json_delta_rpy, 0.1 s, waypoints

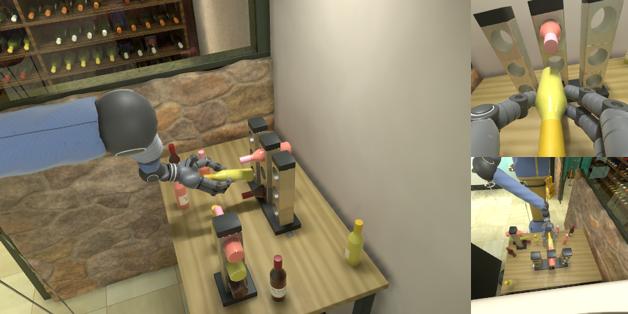R 882 120 182, 89 8 -44, -3 -97 -23, 38, tips 0 -30 176, 15 31 178, -15 30 178. Base. Camera 689 -830 1010, 20 77 -61, 95 -31 -8

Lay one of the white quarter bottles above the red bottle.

{"arm": {"position": {"x": 6.3, "y": -9.1, "z": -13.8}, "rotation": {"roll": -6.3, "pitch": -7.1, "yaw": 0.7}, "grip": 0.15, "thumb": {"thumb_x": 0.0, "thumb_y": 19.9, "thumb_z": -7.1}, "index": {"index_x": 0.0, "index_y": -15.7, "index_z": -4.6}, "middle": {"middle_x": 0.0, "middle_y": -15.6, "middle_z": -4.2}}, "base": {"forward": -0.5, "left": -0.4, "turn_left": 0.0}}
